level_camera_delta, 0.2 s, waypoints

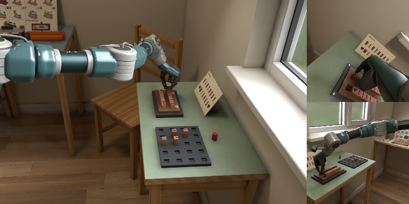R 88 633 1141, -7 100 0, 99 7 9, 3, tips 14 34 123, 18 59 126, 7 45 63, -11 43 56, -22 42 51. Base. Camera 687, 2 53 85, 100 -3 0

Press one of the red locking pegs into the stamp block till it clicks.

R500500500500500500497t504514496i501484494m500500501r501499500l500500500 B500500500
